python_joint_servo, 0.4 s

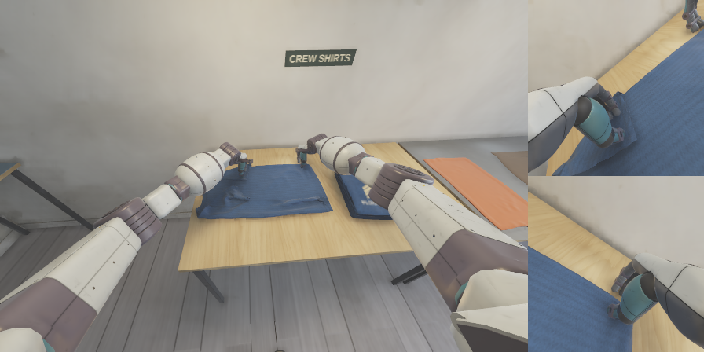R joints 71 28 -75 42 59 -38 22, 935 -315 21, 0 1 -100, 100 -1 0, 29, tips 22 33 153, 30 82 155, 6 82 154. L joints 62 18 -63 62 34 -52 34, 873 51 32, 1 0 -100, -98 18 -1, 30, tips 21 -33 153, 30 -83 155, 6 -83 155. Torso joints 562. Base. Head -5 45. Camera 117 -7 745, 70 -6 -71, -9 -100 0
right.servo_j([1.236, 0.484, -1.302, 0.734, 1.031, -0.662, 0.381])
right.gripper.move(0.029)
right.move_thumb(0.022, 0.033, 0.153)
right.move_index(0.030, 0.082, 0.155)
right.move_middle(0.006, 0.082, 0.154)
left.servo_j([1.086, 0.321, -1.100, 1.077, 0.595, -0.910, 0.587])
left.gripper.move(0.030)
left.move_thumb(0.021, -0.033, 0.153)
left.move_index(0.030, -0.083, 0.155)
left.move_middle(0.006, -0.083, 0.155)
torso.move(0.562)
base.move(0.000, 0.000, 0.000)
head.move(-0.089, 0.786)

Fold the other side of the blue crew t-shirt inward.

right.servo_j([1.232, 0.492, -1.303, 0.749, 1.022, -0.661, 0.393])
right.gripper.move(0.021)
right.move_thumb(0.021, 0.036, 0.154)
right.move_index(0.030, 0.078, 0.155)
right.move_middle(0.006, 0.078, 0.154)
left.servo_j([1.088, 0.320, -1.100, 1.076, 0.596, -0.911, 0.587])
left.move_thumb(0.022, -0.033, 0.153)
left.move_index(0.030, -0.082, 0.154)
left.move_middle(0.006, -0.083, 0.154)
